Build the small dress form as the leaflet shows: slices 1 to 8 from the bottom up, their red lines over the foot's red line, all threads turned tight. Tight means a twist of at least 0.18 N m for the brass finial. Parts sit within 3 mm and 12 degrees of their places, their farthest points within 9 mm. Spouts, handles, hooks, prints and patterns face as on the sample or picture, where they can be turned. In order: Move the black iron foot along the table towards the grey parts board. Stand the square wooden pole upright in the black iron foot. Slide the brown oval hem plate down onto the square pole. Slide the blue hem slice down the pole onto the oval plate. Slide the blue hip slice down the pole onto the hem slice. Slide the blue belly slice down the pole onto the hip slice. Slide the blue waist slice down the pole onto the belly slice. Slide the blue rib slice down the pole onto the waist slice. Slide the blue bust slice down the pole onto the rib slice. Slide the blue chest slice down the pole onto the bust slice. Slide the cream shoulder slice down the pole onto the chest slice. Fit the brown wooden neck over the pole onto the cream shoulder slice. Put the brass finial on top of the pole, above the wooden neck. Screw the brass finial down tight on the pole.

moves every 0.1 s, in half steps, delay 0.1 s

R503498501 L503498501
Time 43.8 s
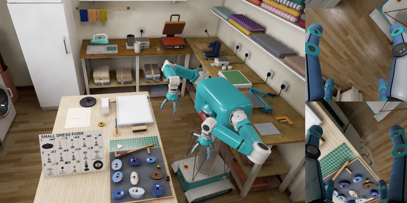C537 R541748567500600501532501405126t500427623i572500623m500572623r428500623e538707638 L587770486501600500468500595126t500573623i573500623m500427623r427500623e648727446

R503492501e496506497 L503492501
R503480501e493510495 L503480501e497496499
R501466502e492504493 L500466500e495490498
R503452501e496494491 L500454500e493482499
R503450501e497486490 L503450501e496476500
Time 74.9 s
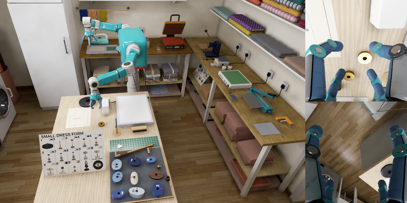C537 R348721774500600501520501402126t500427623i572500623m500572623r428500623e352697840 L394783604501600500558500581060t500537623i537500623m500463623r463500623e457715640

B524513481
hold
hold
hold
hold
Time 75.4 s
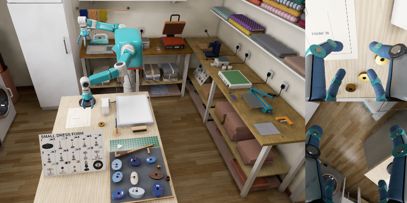C537 R343721776500600501517501401126t500427623i572500623m500572623r428500623e348697842 L383783604500600499561500579060t500537623i537500623m500463623r463500623e446715638

R501498497
hold
hold
hold
hold
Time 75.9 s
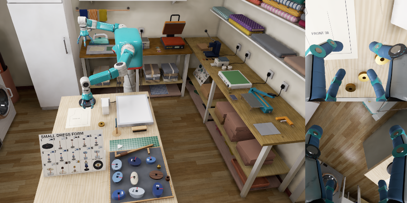C537 R343721776500600501517501401126t500427623i572500623m500572623r428500623e348697841 L383783604500600499561500579060t500537623i537500623m500463623r463500623e446715638

hold
L496500515500502500500 B500500500
L490506534500504500500
L481514565500506500500
L470520593500510500500
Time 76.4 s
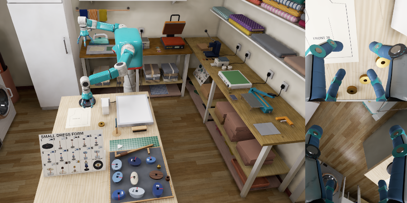C537 R343721776500600501517501401126t500427623i572500623m500572623r428500623e348697841 L380785611500600499563500578060t500537623i537500623m500463623r463500623e446715638

L465526609499512498500
L461528615499512498500
L460528618502512499500
L462526617502512499500
L464526612502512499500
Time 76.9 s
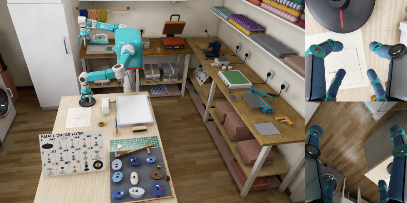C537 R343721776500600501517501401126t500427623i572500623m500572623r428500623e348697841 L369792642501600499571500570060t500537623i537500623m500463623r463500623e440722639

L468522601500512500500
L477516574500508500500
L486510547500504500500
L495504521
hold
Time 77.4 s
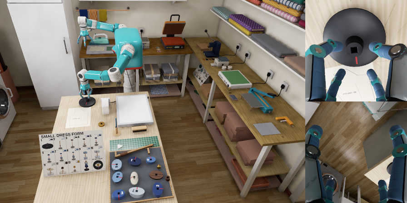C537 R343721776500600501517501401126t500427623i572500623m500572623r428500623e348697841 L363797659502600499576500565060t500537623i537500623m500463623r463500623e432729641

hold
L500510500503502501500t500496500i496500500m500504500r504500500
L500526500t500496499i493500498m500507498r506500499
L500540500t500486496i478500493m500521493r521500494
L498546501501500502500t500496500i495500500m500505500r504500500
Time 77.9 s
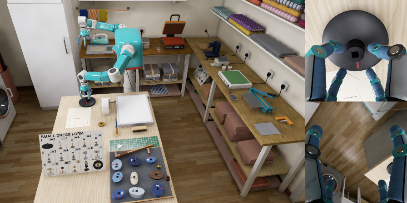C537 R343721776500600501517501401126t500427623i572500623m500572623r428500623e348697841 L363802659501600500576499565046t500531622i528500621m500471621r470500622e431732642

L500538500t500498502i498500502m500501502r502500502
L503524501t500500502i501500503m500499503r499500503
L502508499t500497501i497500501m500502501r503500501
Lt500495500i495500500m500504500r505500500
Lt500495500i501500500m500499500r505500500
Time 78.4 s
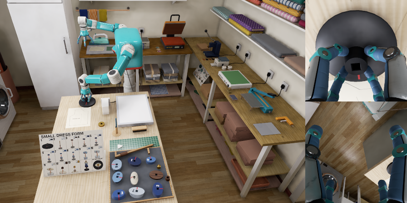C537 R343721776500600501517501401126t500427623i572500623m500572623r428500623e348697841 L363808659501600500576499565038t500526623i525500623m500475623r474500623e431735643

Lt500497500i501500500m500499500r500500499
Lt500486494i479500490m500521491r521500490
Lt500476487i464500478m500535479r534500479
L500498500t500475485i464500476m500535478r535500477
Lt500476486i465500478r534500479
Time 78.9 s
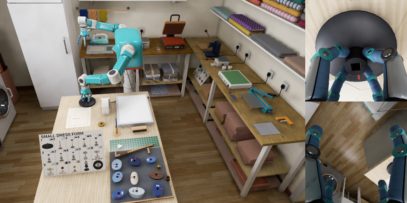C537 R343721776500600501517501401126t500427623i572500623m500572623r428500623e348697841 L363808659501600500576499565033t500523623i523500622m500477622r477500622e431735643

Lm500533479
hold
hold
L502498499500498500500
L503498496500496500500
L506498490500492500500
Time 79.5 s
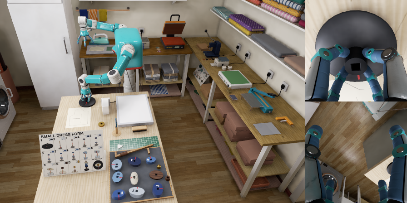C537 R343721776500600501517501401126t500427623i572500623m500572623r428500623e348697841 L363808659501600500576499566033t500523623i523500622m500477622r477500622e431735643

L510496484500488500500t500474483i462500473m500537474r537500474
L514496479499484498500t500471481i458500468m500540470r540500470
L518496473497482499500t500468478i456500463m500543465r542500465
L518496473497482499500
L518494473497482499500
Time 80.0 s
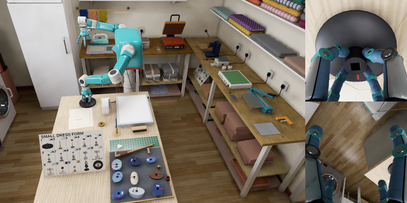C537 R342721776500600501517501401126t500427623i572500623m500572623r428500623e348697841 L365808657500600501569499573032t500522622i523500622m500477622r478500622e433734642

L517494476499482498500
L517494476499484498500
L514494479497488499500
L511494486497490499500
hold
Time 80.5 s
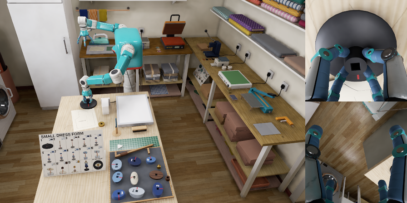C537 R343721776500600501517501401126t500427623i572500623m500572623r428500623e348697841 L367808653501600500559499580032t500522622i523500622m500477622r478500622e436733641

hold
hold
L504494496
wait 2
L502494499500500500500
L499494503500504500500
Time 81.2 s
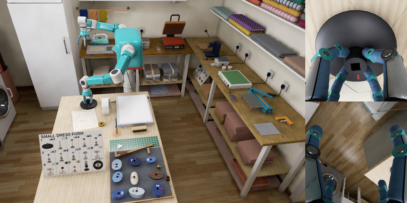C537 R343721776500600501517501401126t500427623i572500623m500572623r428500623e348697841 L368808652501600500558499581032t500522622i523500622m500477622r478500622e436732641

L496494509500508500500
L492494515500512500500t500471480i458500467m501541469r540500469
L488494521500514500500t500470479i458500466m501541468r541500468
L485494528500518500500t500469478i457500464m501543465r543500465
L485494528500518500500m501543465
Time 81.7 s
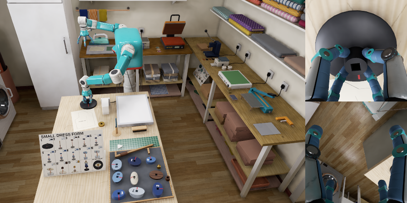C537 R343721776500600501517501401126t500427623i572500623m500572623r428500623e348697841 L366808654502600499565500576032t500522622i523500622m500477622r477500622e434733641

L487494527500518500500m501543465
L487494524501518502500
L487494524503516501500
L489494519502512499500
L494494514500508500500
